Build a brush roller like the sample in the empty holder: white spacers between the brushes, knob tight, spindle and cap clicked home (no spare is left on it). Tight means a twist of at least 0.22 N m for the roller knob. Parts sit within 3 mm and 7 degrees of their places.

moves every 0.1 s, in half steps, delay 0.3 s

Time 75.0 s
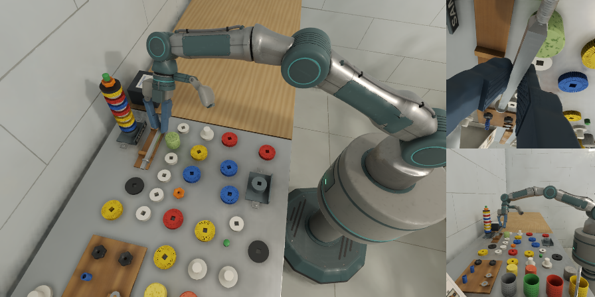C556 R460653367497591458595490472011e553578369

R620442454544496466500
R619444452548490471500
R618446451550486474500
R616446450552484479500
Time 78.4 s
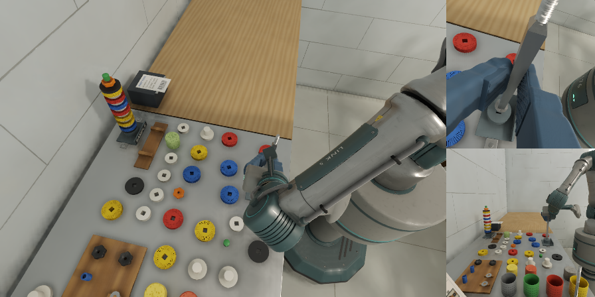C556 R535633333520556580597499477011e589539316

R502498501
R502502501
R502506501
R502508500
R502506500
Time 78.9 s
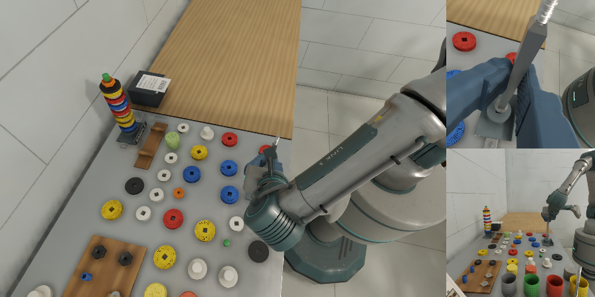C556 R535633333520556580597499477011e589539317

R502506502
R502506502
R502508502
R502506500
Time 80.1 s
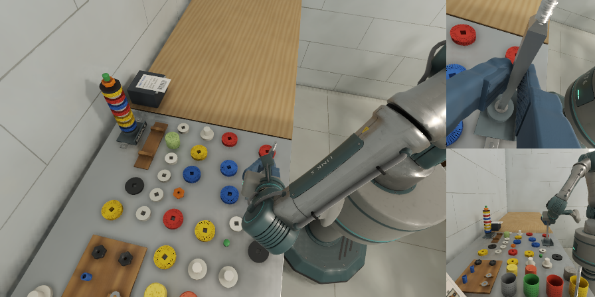C556 R535639333520556580597499477011e586542315

hold
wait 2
R502500500
R502502500
R502504500
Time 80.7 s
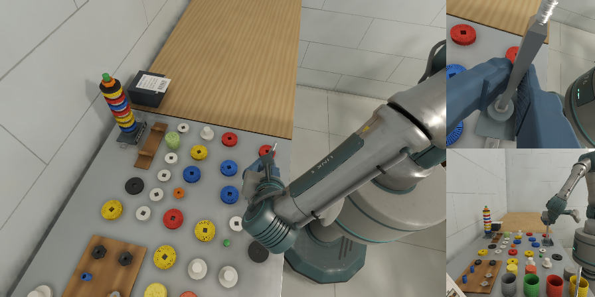C556 R535639333520556580597499477011e587542315

R502508501
R502510501
hold
R502510501
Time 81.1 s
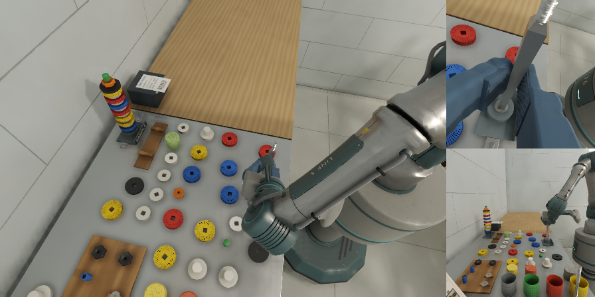C556 R535639333520556581597499477011e586542315

hold
hold
R502506501
R502502501
R502498501
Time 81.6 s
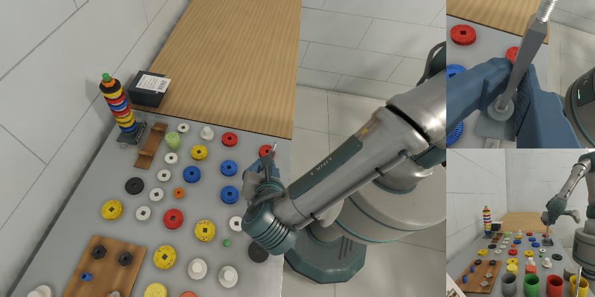C556 R535640333520556581597499476011e586542315

R502496501
hold
hold
hold
R502494500
hold
hold
hold
hold
hold
hold
R502496501500500500500
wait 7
R502498501500500500540
R502498501500500500540
R502498501500500500540
R502498501500500500540
R502498501500500500540
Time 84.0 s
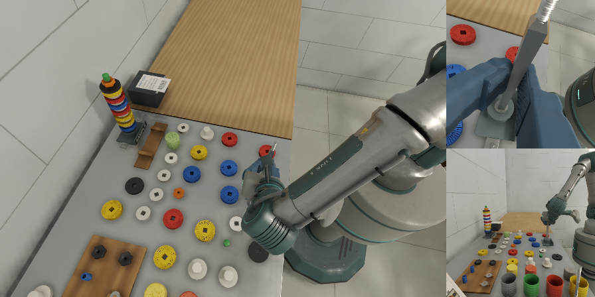C556 R535640333520556581597498477011e586542315

R502498501500500500522
hold
hold
R501496498
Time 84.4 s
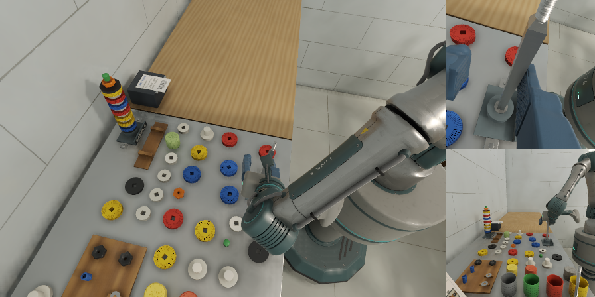C556 R535640333520555581597498477059e586542315

R501492487498500500500
R501484471
R497478451
R492478440496500501500
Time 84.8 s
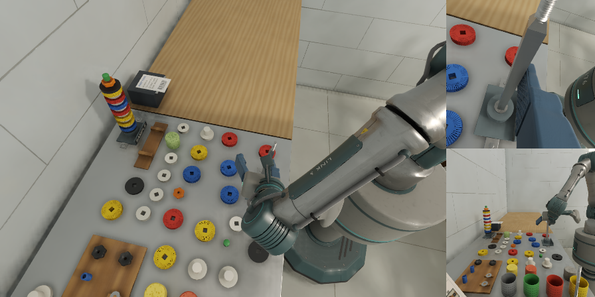C556 R535639332520556580597498477073e586542314

R498484447487498497500
R508494463474498494500
R523512473455496491500
R533528472439494491500
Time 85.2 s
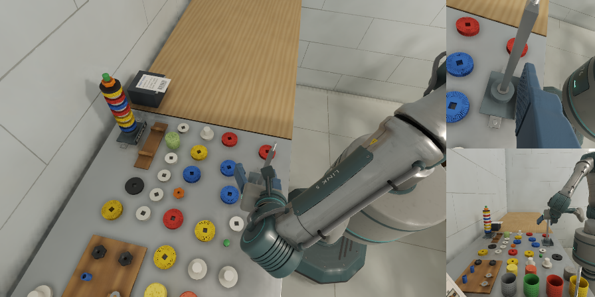C556 R533636320520559578597497477073e587543311

R541538462426492493500
R540540447417490497500
R538538431414490507500
R533532420415492517500
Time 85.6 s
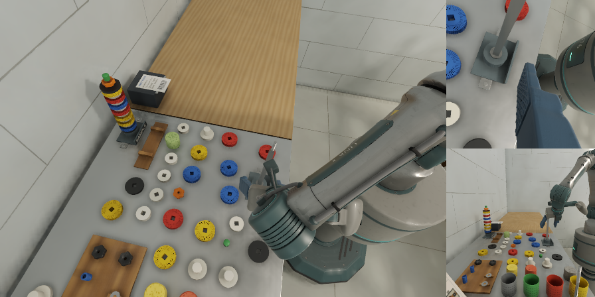C556 R539641314522584549597482486073e595535320

R525528417417496525500
R516524424423504530500
R508524448436518528500
R500522476450532522500
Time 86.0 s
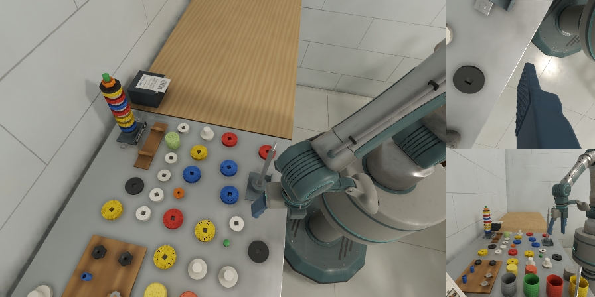C556 R546649297511599493599489502073e608527331

R492522494460542507500
R488520499466544494500
R483520494470538490500
R485520491477528491500
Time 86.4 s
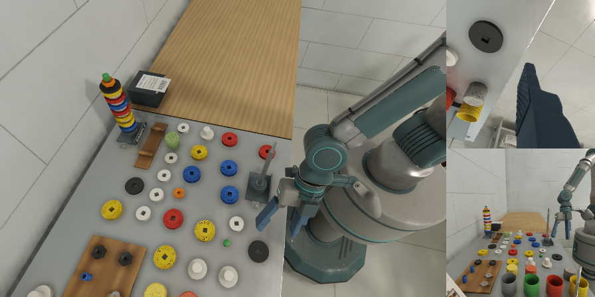C556 R546654290491590456599502483073e612525336

R489518493485516495500
R496516495492508497500
R499508498
hold
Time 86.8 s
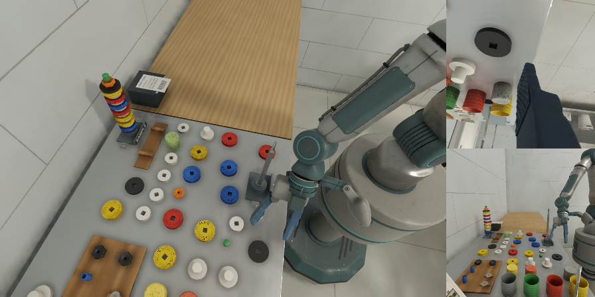C556 R542659289485582445593492463073e605528336

hold
R503498501
R499504494
R495510482
R489520470
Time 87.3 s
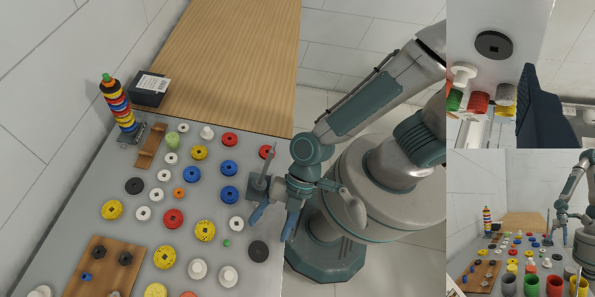C556 R542660288485581444592491462073e603528336

R485528463
R482534462
R485536467
R486532478
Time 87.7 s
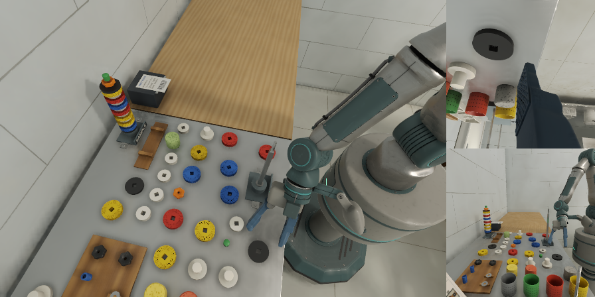C556 R540664284485581444592490462073e597531332

R491526487
R493518495
R497512499
R500504500
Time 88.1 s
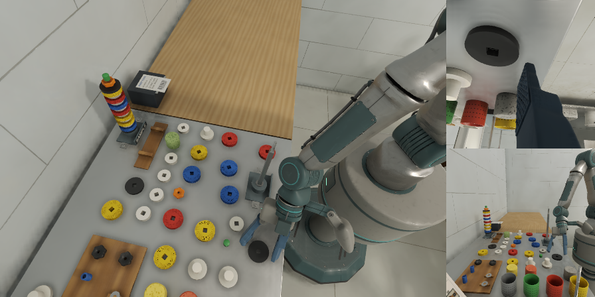C556 R536672277485582444592490462073e589536328

hold
R503498501
hold
R501498502500500500470
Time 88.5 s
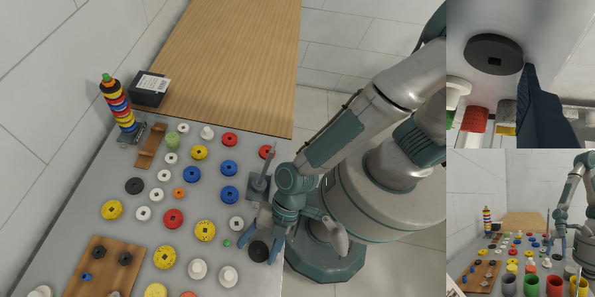C556 R535674277485581444592491462073e587538327

hold
hold
hold
R503494501
R503484501
